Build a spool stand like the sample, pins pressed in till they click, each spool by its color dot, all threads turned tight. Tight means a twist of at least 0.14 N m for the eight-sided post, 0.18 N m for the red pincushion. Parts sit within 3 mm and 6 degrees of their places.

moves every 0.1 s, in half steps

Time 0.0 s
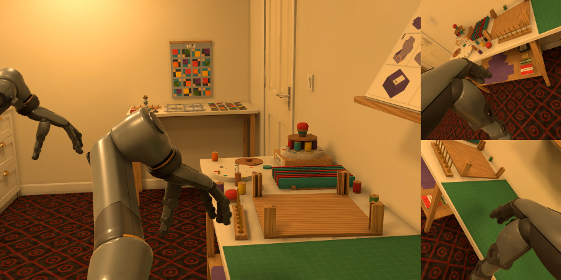C513 R490586450500600500582499557096t517487622i529606624m506607625r482607621e472582355 L394573543500600500417501444096t517513622i529394623m506393625r482393621e306584515

hold
R500496500 L500496500
R500490500e500490500 L500488500e500490500
R500478500e500478500 L500478500e500480500
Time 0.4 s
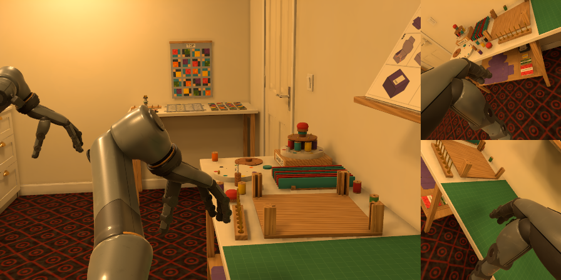C513 R490585451500600500582500557096t517487622i529606624m506607625r482607621e472581355 L394571543500600500417500444096t517513622i529394623m506393625r482393621e306583515

R499468498e500468500 L499468498e500468500
R499458498e500460500 L499458498e500458500
R500450500e501454502 L500450500e499450498
R500446500e499450503 L500446500e499446498
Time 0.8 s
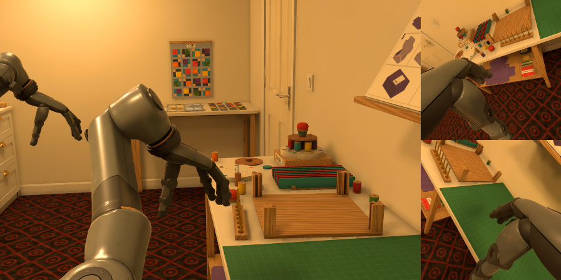C513 R490575450500600501582499557096t517487622i529606624m506607625r482607621e472572355 L394562543500600500417500444096t517513622i529394623m506393625r482393621e306574515

R500452500e501454502 L500452500e500452500
R500456500e500458500 L500458500e500458500
R500458500e500458500 L500460500e500460500
R500462500e499460498 L500460500e500462500
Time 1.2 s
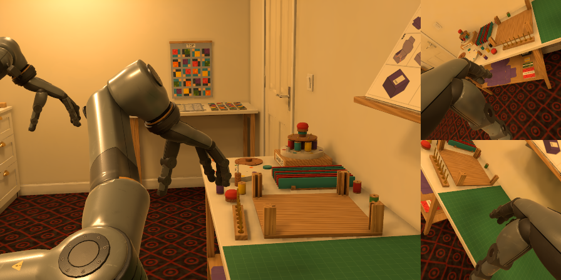C513 R490565451500600500582499557096t517487622i529606624m506607625r482607621e472563355 L394552543500600500417500444096t517513622i529394623m506393625r482393621e306564515

R500466500e499464498 L500464500e500466500
R499470498e500470500 L500470500e500470500
R500466500e500468500 L500466500e500468500
R500468500e500468500 L500466500e500468500
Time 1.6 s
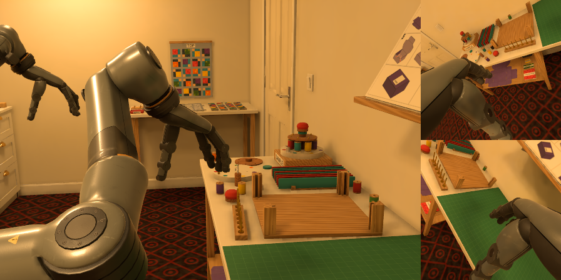C513 R490558451500600501582499557096t517487622i529606624m506607625r482607621e472556355 L394545543500600500417501444096t517513622i529394623m506393625r482393621e306557515

R500470500e500470500 L499470498e500470500
R499470498e500470500 L499472498e498472501
R500464500e500464500 L500464500e500464500
R500462500e500464500 L500462500e500462500
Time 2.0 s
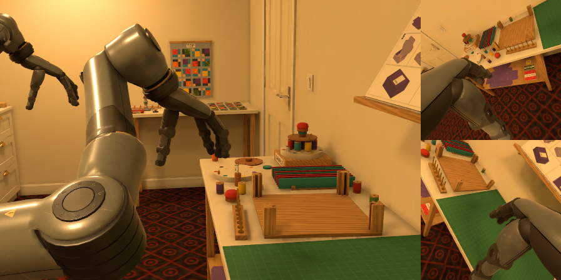C513 R490551450500600500582499557096t517487622i529606624m506607625r482607621e472548355 L394538543500600500417501444096t517513622i529394623m506393625r482393621e306550515

R500462500e500464500 L500462500e500462500
R500462500e500462500 L500462500e500462500
R500462500e500462500 L500462500e500462500
R499464498e499464498 L500464500e498466501
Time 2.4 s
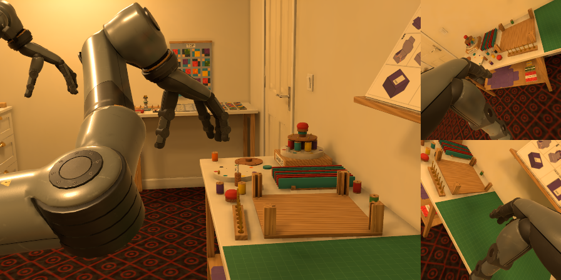C513 R490543450500600500582499557096t517487622i529606624m506607625r482607621e472540355 L394530543500600500417501444096t517513622i529394623m506393625r482393621e306542515

R499464498e499462498 L500464500e498464501
R500460500e500460500 L500460500e500462500
R500462500e500462500 L499462498e501464502
R500472500e501464497 L499472498e499472503
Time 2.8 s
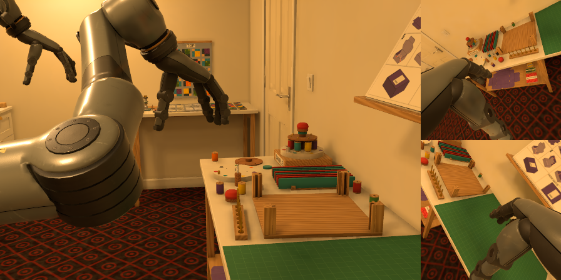C513 R490535450500600501582499557096t517487622i529606623m506607625r482607621e472532355 L394522543500600500417501444096t517513622i529394623m506393625r482393621e306534515

R500482500e500476496 L500484500e502482503
Le500492500
L500498500
hold
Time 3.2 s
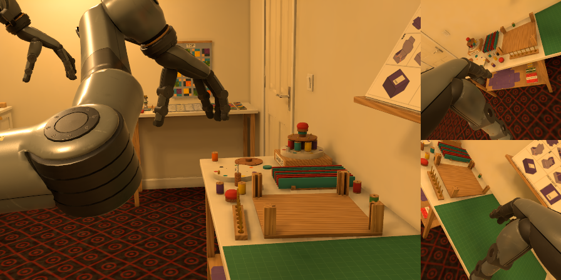C513 R490534450500600500582500557096t517487622i529606623m506607625r482607621e472529355 L394521543500600500417500444096t517513622i529394623m506393625r482393621e306532515

hold
hold
hold
L503500501
L509504499502504499500
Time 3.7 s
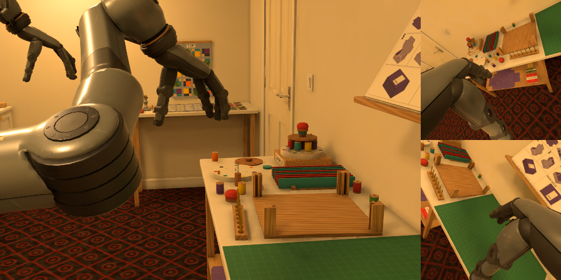C513 R490534450500600500582499557096t517487622i529606623m506607625r482607621e472529355 L394521543500600501417501444096t517513622i529394623m506393625r482393621e306531515

L515508498504508500500
L522514499506512499500
L531518498507516500500
L537522497509520499500e503494501
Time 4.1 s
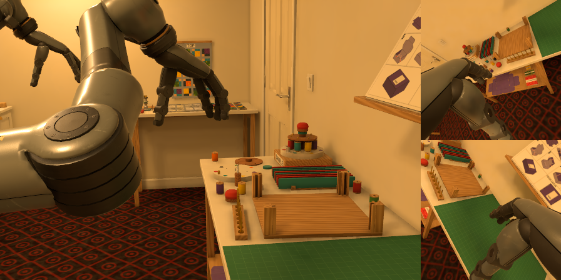C513 R490534450500600500582499557096t517487622i529606624m506607625r482607621e472529355 L400524543501600505412503453096t517513622i529394623m506393625r482393621e307531516

L544528496512524497500e503496501
L550534494514528496500e503498501
L554540494514530496500e504502502
L558544492516532495500e504502502
